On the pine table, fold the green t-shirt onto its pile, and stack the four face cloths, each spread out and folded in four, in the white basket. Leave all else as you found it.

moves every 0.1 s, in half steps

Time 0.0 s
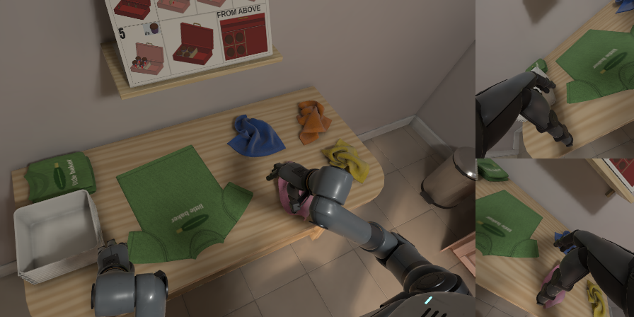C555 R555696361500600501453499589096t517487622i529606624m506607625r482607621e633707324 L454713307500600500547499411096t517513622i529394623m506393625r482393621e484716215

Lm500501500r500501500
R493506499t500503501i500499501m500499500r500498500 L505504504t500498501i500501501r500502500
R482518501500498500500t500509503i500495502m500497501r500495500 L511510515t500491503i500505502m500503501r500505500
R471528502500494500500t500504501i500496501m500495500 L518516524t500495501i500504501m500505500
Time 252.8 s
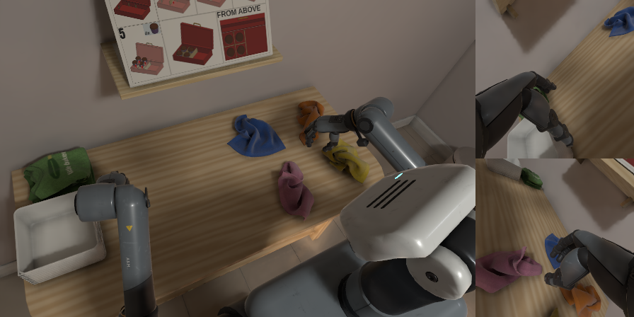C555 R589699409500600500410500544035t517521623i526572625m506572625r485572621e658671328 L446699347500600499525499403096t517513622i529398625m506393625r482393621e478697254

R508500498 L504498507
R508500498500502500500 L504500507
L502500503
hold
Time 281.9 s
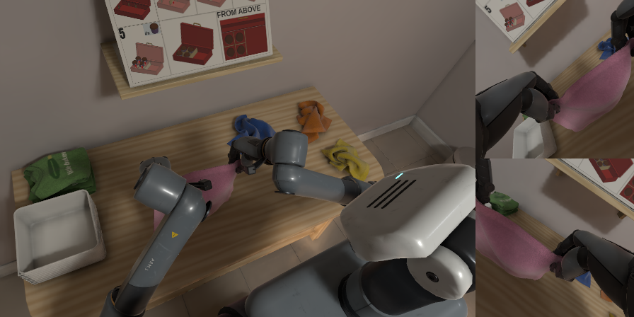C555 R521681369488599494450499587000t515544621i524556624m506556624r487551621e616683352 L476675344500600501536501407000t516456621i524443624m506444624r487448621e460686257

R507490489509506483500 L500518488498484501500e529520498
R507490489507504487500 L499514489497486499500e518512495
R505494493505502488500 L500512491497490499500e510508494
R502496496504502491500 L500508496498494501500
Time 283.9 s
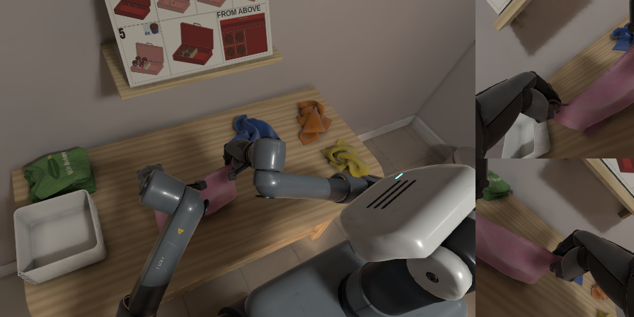C555 R518692376500600500453500588000t515544621i524556624m506556624r487551621e613681354 L471692351500600500546500411000t516456621i524443624m506444624r487448621e465690254

R484536532 L484536532
R482536533 L482536533502498499500
R482538533498502501500 L482536533
R481538531 L482538533500500500500
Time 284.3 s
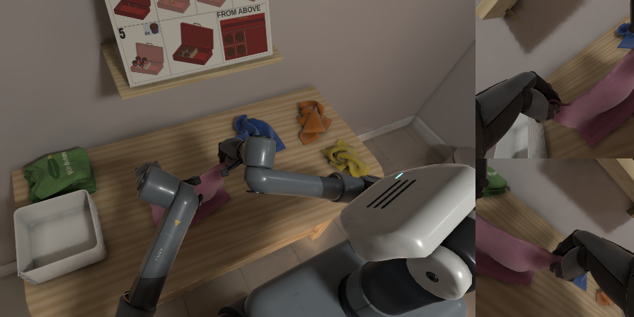C555 R515700383500600500454500589000t515544621i524556624m506556624r487551621e612681354 L467700358500600501547500412000t516456621i524443624m506444624r487448621e466691256

R481538531500500500500e492496507 L482538533
R482538533 L482538533499500498500
R483538535497500499500 L483540535
R481540536 L481540536497500499500
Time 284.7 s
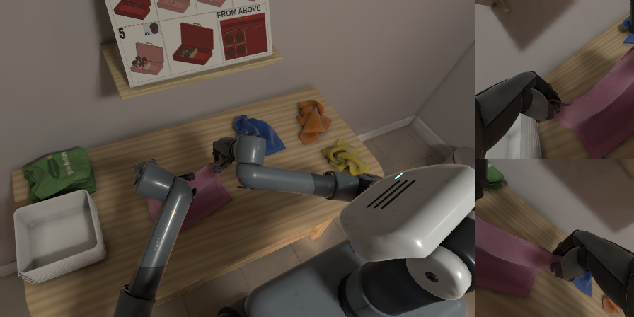C555 R511709390501600499454502589000t515544621i524556624m506556624r487551621e609681355 L463709365501600499547499412000t516456621i524443624m506444624r487448621e466690259

R480540537496500498500 L481540536496500498500
R480540537496500498500 L481540536496500498500
R481538536495500498500 L481540536496500498500
R483540535495500498500 L481538536495500498500
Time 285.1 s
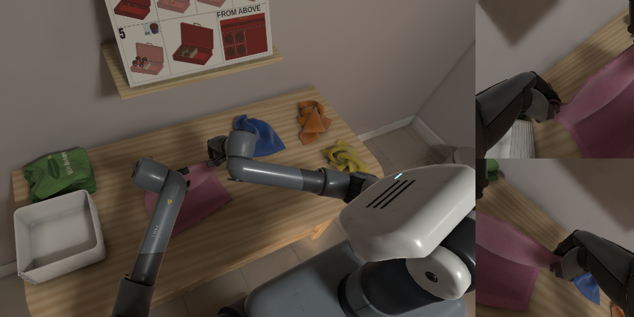C555 R506718398503600495454506588000t515544621i524556624m506556624r487551621e604680356 L459717373503600496547495412000t516456621i524443624m506444624r487448621e466689266

R483536535496500498500 L482536533495500498500
R482536533496500498500 L482534533496500498500
R481532531497500499500 L484534532498500497500
R482532533497500499500 L484534532496500498500
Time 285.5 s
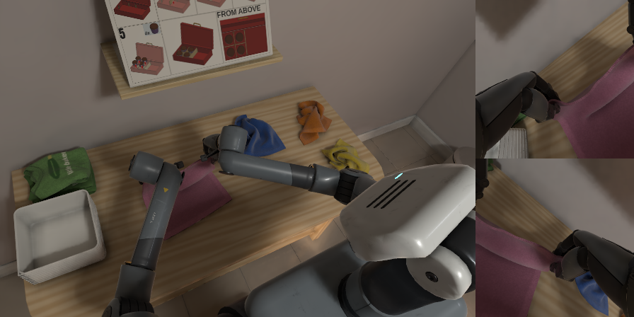C555 R503725405504600492454510588000t515544621i524556624m506556624r487551621e598679357 L456725381505600492546491412000t516456621i524443624m506444624r487448621e466687273

R482532533496500498500 L482532533
R484534532496500498500 L482530533497500499500
R482532533497500499500 L482532533496500498500
R482530533497500499500 L484532532496500498500
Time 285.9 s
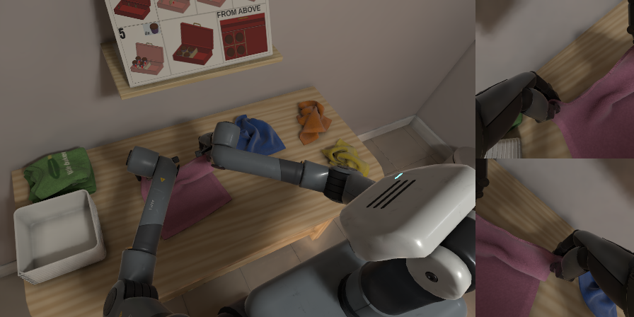C555 R499733412506599488454513588000t515544621i524556624m506556624r487551621e590677358 L451732388506599489546487412000t516456621i524443624m506444624r487448621e467684282

R484528532497500499500 L485530531496498498500
R484526529497500499500 L484526528
R485524527497500499500 L487524526497500499500
R488522523497502499500 L488522523
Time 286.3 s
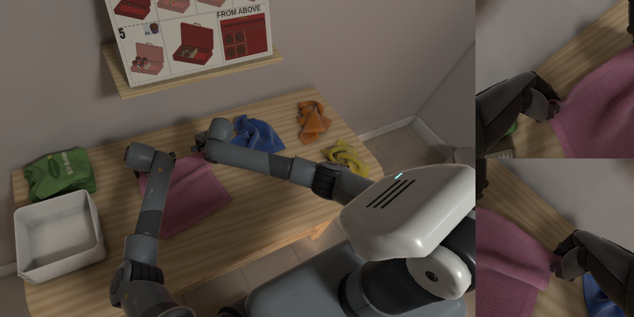C555 R496739419507599486454516587000t515544621i524556624m506556624r487551621e581674358 L448739394508599486546484413000t516456621i524443624m506444624r487448621e469680290

R490516519499500498500 L490516519499500498500
R492512514499500498500 L492512514
R495506507 L498506508
hold
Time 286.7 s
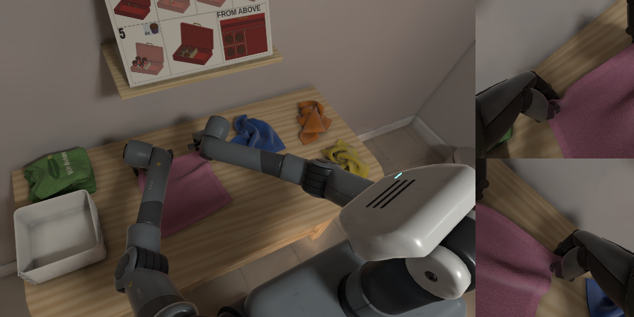C555 R494742422508598484454518587000t515544621i524556624m506556624r487551621e575671358 L447742397509598485546483413000t516456621i524443624m506444624r487448621e471677295

R502500499
hold
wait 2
L499500498
L499500498
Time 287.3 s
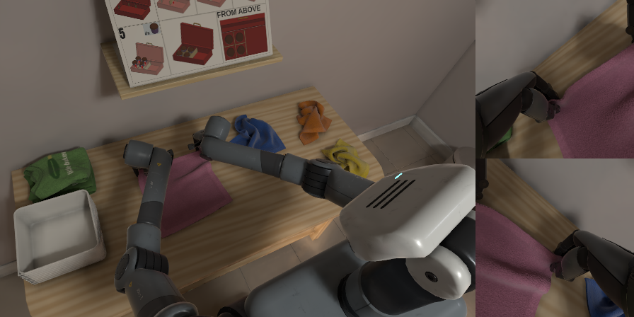C555 R494742422508598485454517587000t515544621i524556624m506556624r487551621e575672358 L447742397509599486546483413000t516456621i524443624m506444624r487448621e471677295

hold
hold
R502494496501500502500 L501494497501500502500
R503488494504500502500 L503488494502500503500
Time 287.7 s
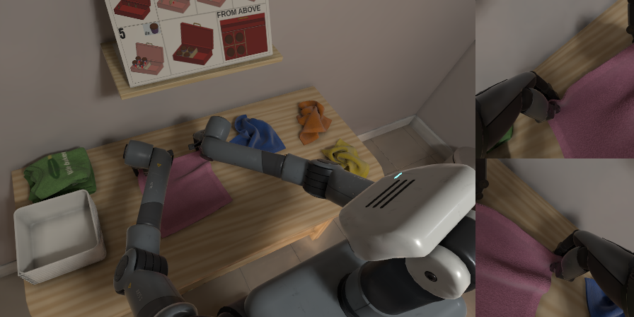C555 R494741422507599485454516587000t515544621i524556624m506556624r487551621e576672358 L447741397508599486546484413000t516456621i524443624m506444624r487448621e471678295

R507482492505498502500e530506508 L507482487504500502500
R507478489505498502500 L508476486506498503500
R508474486506498503500 L507474484506498503500
R508474486507498505500 L510474485507498505500
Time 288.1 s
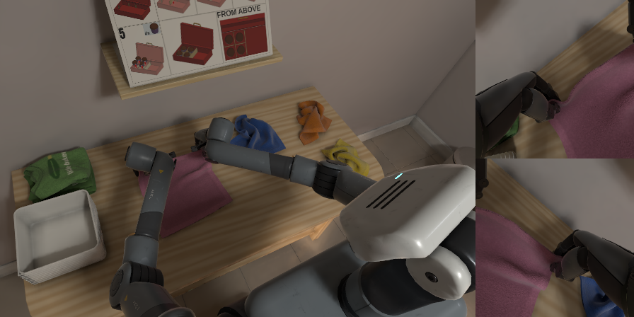C555 R495736419505599490453511587000t515544621i524556624m506556624r487551621e583674359 L448736394505599491547489413000t516456621i524443624m506444624r487448621e469681289

R510474485507498505500 L512476484507498505500
R510476485507498505500 L511476482507498505500e490512466
R509478483509498504500 L511478482507498505500
R511482482509498504500 L511482482507498505500
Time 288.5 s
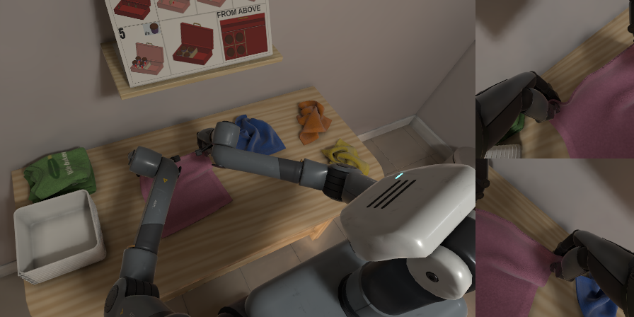C555 R497731416502600497451503587000t515544621i524556624m506556624r487551621e590677359 L451731391501600497549497413000t516456621i524443624m506444624r487448621e468684282

R511486482510498506500 L511486480510498506500
R512488481508498507500 L515486478510498506500
R515486478511498507500 L517486474510498506500
R516486475511496507500 L516488472511498507500
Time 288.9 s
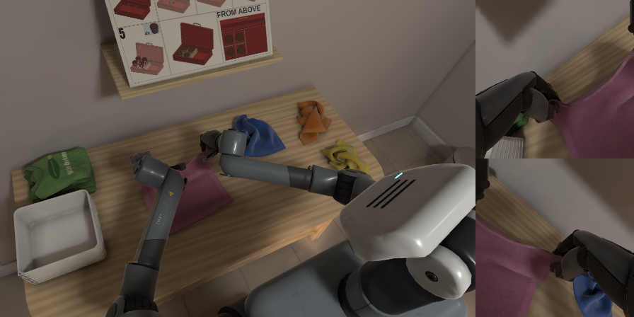C555 R500728412497600505450494586000t515544621i524556624m506556624r487551621e598680357 L454728386497600505550506414000t516456621i524443624m506443624r487448621e468688274

R516490472511496507500 L517490470514496508500
R515490473514496508500 L520490470514496508500m500512495
R517492474514498508500 L520492470513496507500
R516494472512498509500e538510486 L520494470511498507500
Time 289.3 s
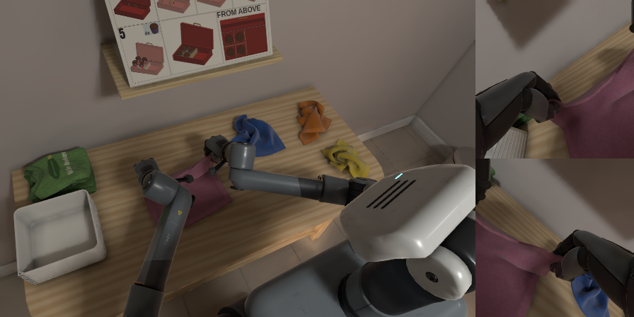C555 R503726407491598515448482584000t515544621i524556624m506556624r487551621e607683354 L457726380491598515552517417000t516456621i524443624m506444625r487448621e471692264

R517496474511496507500 L519496469512498509500
R516498475511496507500 L517498470512496509500
R517500474511498507500 L518502471511496507500
R517502474511498507500 L518504471511498507500
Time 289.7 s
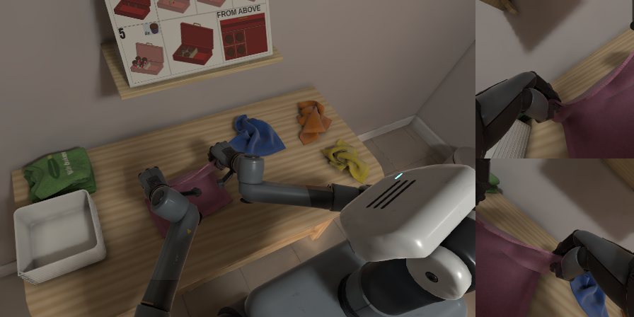C555 R507725401485596523448472581000t515544621i524556624m506556624r487551621e614685350 L461725374484596523553528420000t516456621i524443624m506444625r487448621e474695254

R516506475511498507500 L520506470511498507500
R516508475512498509500 L519508469511498507500e515506457
R516508472512498509500m500490495 L520510470511498507500e514504460
R517510474511498507500 L518512471511498507500
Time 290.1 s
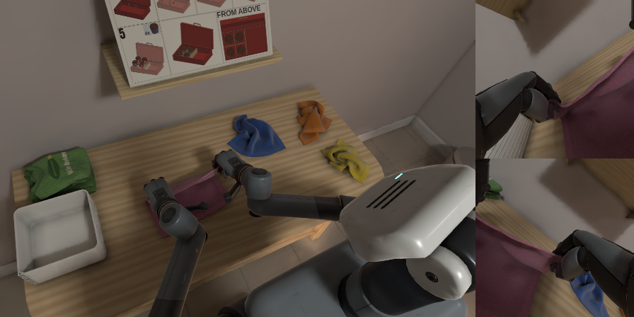C555 R510727396479593531448462577000t515544621i524556624m506556624r487551621e621688344 L465727367478593531552538423000t516456621i524443624m506443625r487448621e478697245

R516512475511498507500 L519512473510498506500
R515514478510498506500 L517512474510500506500i498519491
R513514479508500507500 L516514475510500506500m500512494
R512514481508500507500 L514516476508498507500
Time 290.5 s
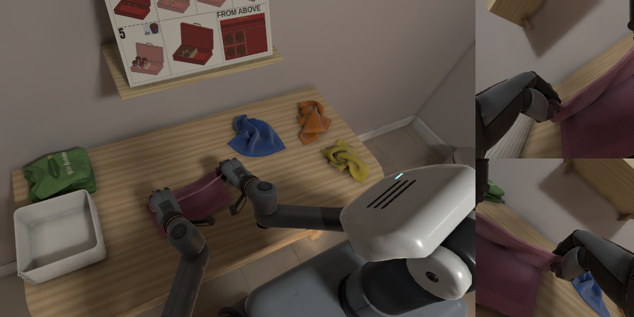C555 R513730391474589538450454573000t515545621i524556624m506556624r487551621e625690338 L469730362474589538551546427000t516456621i524443624m506443625r487448621e482698237

R512516481507500505500i498480491 L514518476507498505500
R512518481507500505500e515502482 L515520478506500503500
R512520481507500505500 L513522479505500504500
R512524481506500506500 L513524479506500506500
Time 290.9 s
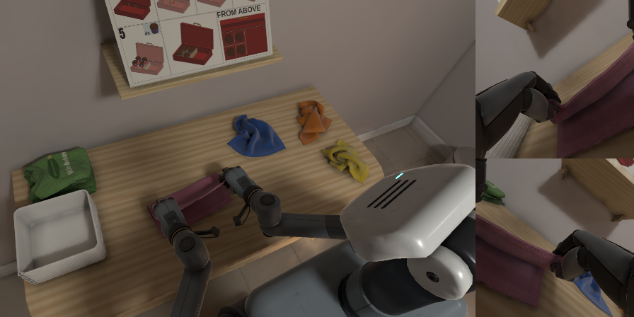C555 R516734387471586542451449570000t515545621i524556624m506556624r487551621e628691333 L471734357470586541549551429000t516456621i524443624m506443625r487448621e486697232

R511526482505500504500 L513526479507500505500
R511526482506500503500 L512526481506502503500
R508524486505500504500 L509526483504500502500
R508524486505500504500 L507524484504500502500
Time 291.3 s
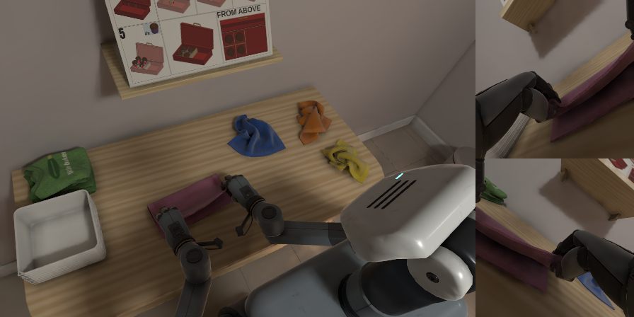C555 R518739384468583546453444569000t515545621i524556624m506556624r487551621e630692329 L474739353468583545548555432000t516456621i524443624m506443625r487448621e488697228

R506518490 L508520486504500502500
R505514493 L506514490
R502506496501500502500 L502506496503500501500
R502502499
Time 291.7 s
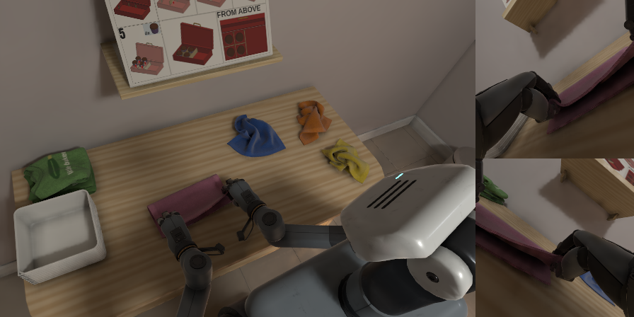C555 R518742382467582547453443568000t515545621i524556624m506556624r487551621e630692328 L475742352467582547547557433000t516456621i524443624m506443625r487448621e488696227

L500500500
R500500500
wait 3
R500502500 L497502499
R497504499 L495504498
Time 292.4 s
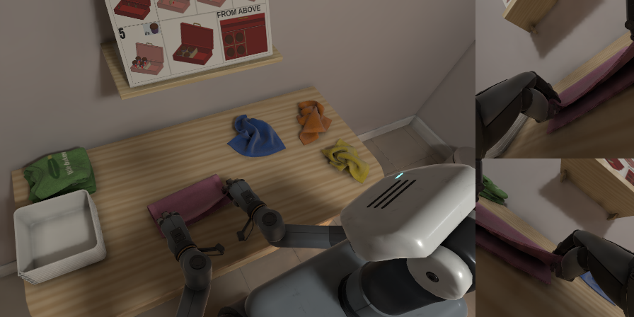C555 R519742382467582547454443568000t515545621i524556624m506556624r487551621e630693328 L475742352467582547547557433000t516456621i524443624m506443625r487448621e488696227

R496504500 L492504498
R496502500t506528485 L492504498
Rt505521490i499484493m500492496r500501500 L494502501t504479490i499515494m500509496r500499500
R497500502t503504499i500495498m500498499r499506500 L497500502t502496498i500505498m500502498r500495500
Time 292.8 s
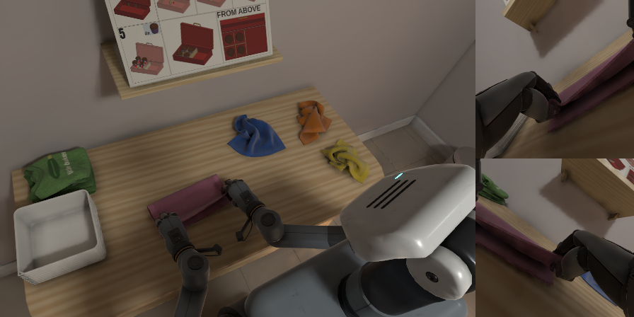C555 R518743382467582547453443568000t515544621i524556624m506556624r487551621e629693328 L473743352467582547547557433000t516456621i524443624m506443625r487448621e487696227

R496498505t502492502i500502500m500503500r499508500 L498498504t501508502i500499500m500498499r499493500
R497496506t502490502 L496496505t501510503i500498501m500498500
R497496506t502485502i501506500m500507500r499507500 L495494507t501514503i501494501m500494500r499493500
R497494506t501491501i500504500m500503500r500503500 L497494506t500508501i500496500m500497500r500496500
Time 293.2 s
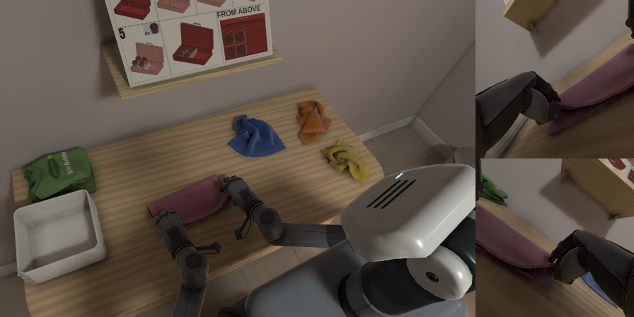C555 R517742384467582547453443568012t517533623i525560624m506561624r486560621e629693328 L472742353467582547547557433011t517467624i525439625m506439625r486440621e487696228

R497494506t500492500i501507500m500506500r499507500 L497494506t500508500i501494500m500494500r499493500
R496494505t499498500i500503500m500502500r500503500 L497494506t500500499i500499500m500499500r500498500
R498496504t499496500i501506500m500506500r499507500 Lt500505500i500495500m500494500r499494500
R499496503t500498500i500503500m500503500r500503500 L498496501t500501500i500498500m500498500r500498500
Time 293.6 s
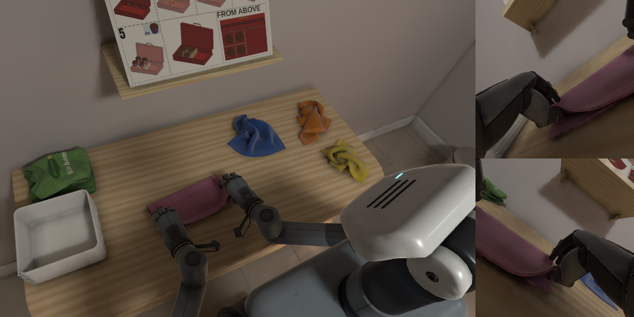C555 R516741385467582547454443568022t517527623i525566624m506566624r486566621e628693329 L472741354467582547547557433020t517472624i525435625m506435624r486434621e486697228

R502496499t500496500i500504500m500505500r500505500 L502496499t500505500i501495500m500495500r500495500
R502496495m500502500r500502500 L504496495t500502500i500498500m500498500r500498500
R506496490499500498500t500496500i500503500m500503500r500503500 L506496490497500499500t500504500i500496500m500496500r500496500
R507496489m500502500r500502500 L508496486t500502500i500498500m500498500r500498500
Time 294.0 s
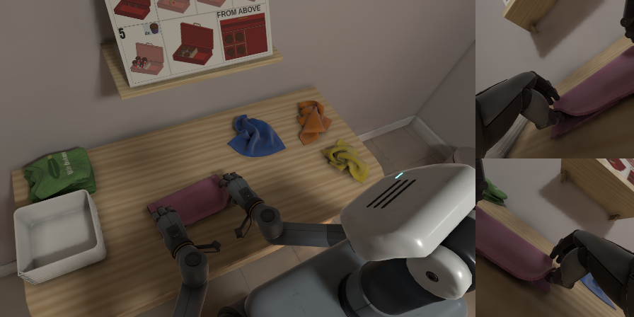C555 R517740383468582547453443568029t517524623i526570624m506569624r485570621e629693328 L472740352468583546547556432028t517475624i526431625m506431625r485430621e487696227

R510498485499500498500t500497500i500503500m500503500r500503500 L510496485499500498500t500504500i500497500m500497500r500497500
R511498482496500498500i500503500m500503500r500503500 L512498484497500499500t500502500
R512496481t500498500e515496498 L512498481496500498500t500503500i500497500m500497500r500497500e498496485
R513496483496500498500t500498500i500502500m500502500r500502500 L512496481496500498500
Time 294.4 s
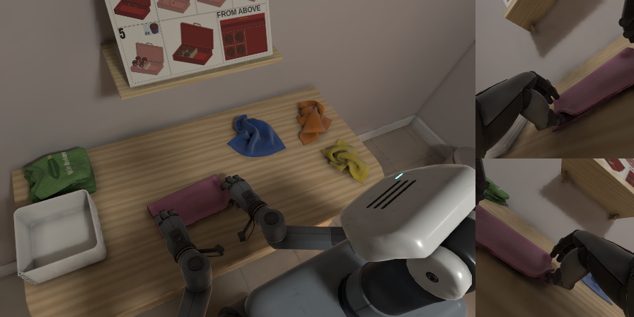C555 R519739380469584545452445569035t517521623i526573625m506573624r485573621e632692327 L475739348469584544548554431034t517478624i526428625m506428625r485428621e488696224

R512496484t500498500 L510496485496500498500t500503500i500498500m500498500r500498500
R510494485496500498500t500497500i500503500m500503500r500503500 L509494488496500498500i500498500m500498500r500498500
R512492489495502496500 L510490490496504498500t500503500i500497500m500497500r500497500
R515486489495502496500t500497500m500503500r500503500 L511486491495506496500i500498500m500498500r500498500
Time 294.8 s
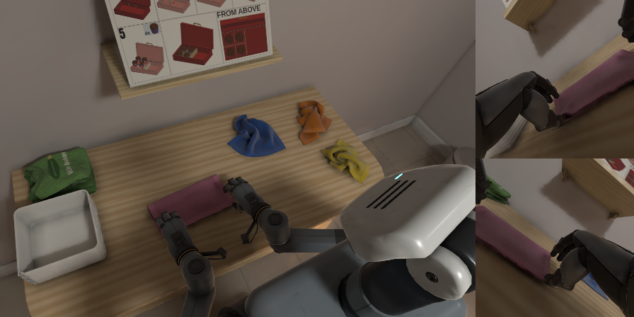C555 R522738377471586543452449571040t517519623i526575625m506575624r485576621e634692326 L477738346471586543548551429039t517481624i526425625m506425625r485425621e488695221

R516482491493502495500t500497500i500502500m500502500r500502500 L510482494493512495500t500503500i500497500m500497500r500497500
R519478494490504494500t500497500i500502500m500502500r500502500 L510478494490516494500
R519476494490504494500t500497500i500503500m500503500r500503500 L509474495490518494500t500504500i500497500m500497500r500497500
R518476495492504493500 L510474497491518496500t500502500
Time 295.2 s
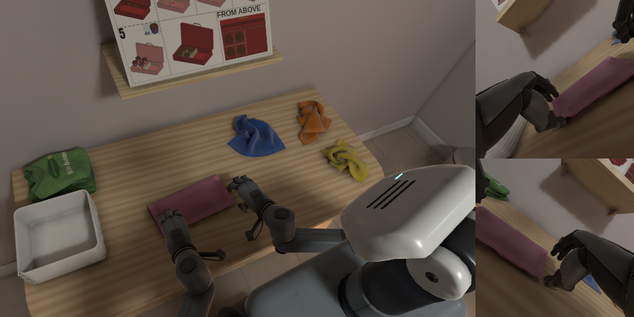C555 R526733375475589537452455575046t516515623i526578625m506578624r485578621e638690325 L480733345480590539541544420045t517484624i526422625m506422625r485422621e484692219

R514480497493504495500t500498500i500503500m500502500r500502500 L508480498492516498500t500503500i500497500m500497500r500497500
R510484497495502496500 L506484499494512497500m500498500
R506492499496502498500i500501500r500501500 L503492498496506498500
hold
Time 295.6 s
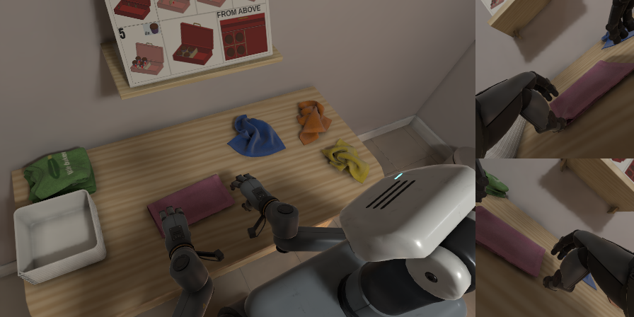C555 R528730375478591534452459578049t516514623i527580625m506580624r484580621e639689325 L481730344484592537535540416050t516486624i527420625m506420625r484420621e478690218

L500500500
hold
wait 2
R506494503499500498500 L502498503497506499500
R515488506496502498500 L502494508496514498500t500501500
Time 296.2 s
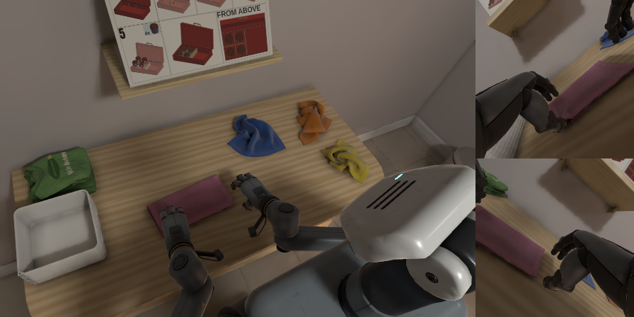C555 R529730375479592534452460578049t516514623i527580625m506580624r484580621e639689325 L481730345486592536533539414050t516486624i527420625m506420625r484420621e477689219

R519484510495504496500 L502492512495518498500
R522482511495504496500e513486511 L502490512492520498500i500499500m500499500r500499500
R526480513494506497500e516482512 L504488516492524498500
R529478516494506497500 L504488519492528498500t500501500i500499500m500499500r500499500
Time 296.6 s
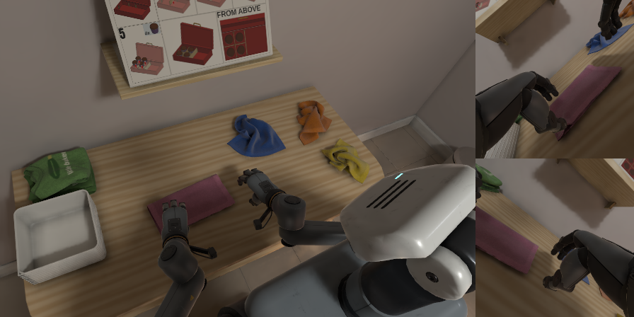C555 R534725377483594531454465582049t516514623i527580625m506580624r484580621e643686327 L482728348493594533519534408051t516487624i527419625m506419625r484419621e466685223

R532476516493506495500 L506488519489530497500
R532474516492506493500 L505488520487530498500i500499500m500499500r500499500
R534474515492508493500 L506490522490530499500
R535474517493508495500 L506490522490530499500
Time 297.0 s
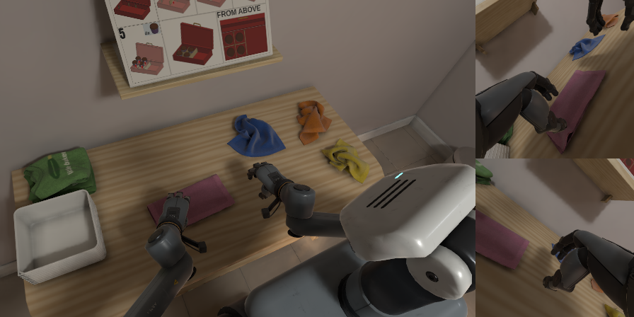C555 R542720381488596526457472586049t516514623i527580625m506580624r484580621e646682329 L484726352501597526497526404053t516488624i527419625m506418625r484418621e452676232

R536474519491506496500 L506492519489528501500
R533476518491506496500 L506494519489528501500
R532478516494508497500 L507498521491528500500
R530480517494506497500e518476511 L507500524491528500500
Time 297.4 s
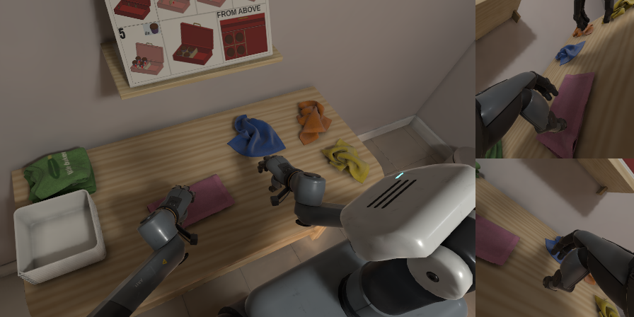C555 R549715384491597520461478589049t516514623i527580625m506580624r484580621e651678330 L485726356504598519477519405053t516488624i527418625m506418625r484418621e442666243

R530482517493506495500e517476513 L507504524491530500500
R531482519494506497500e517478509 L509504527492530502500
R531484519494506497500e517478506 L507506528491530505500
R533484518494506497500 L509508527490530503500
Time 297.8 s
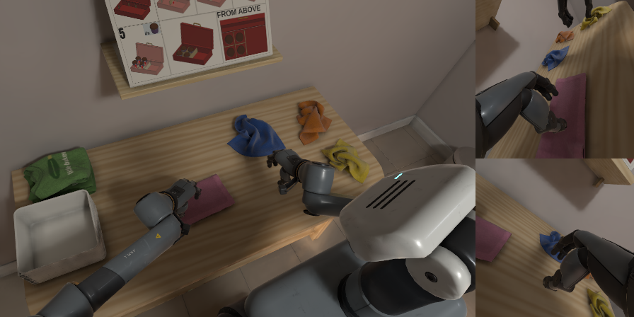C555 R556711388494599516465483592049t516514623i527580625m506580624r484580621e654673332 L487727362505599511455512412053t516488624i527418625m506418625r484418621e437656256

R534484520494506497500 L509510527492530502500
R535484521494506497500 L509510527493530504500
R535484521492506498500 L508510526493528504500
R535484521492506498500 L508512523495526503500e507468561
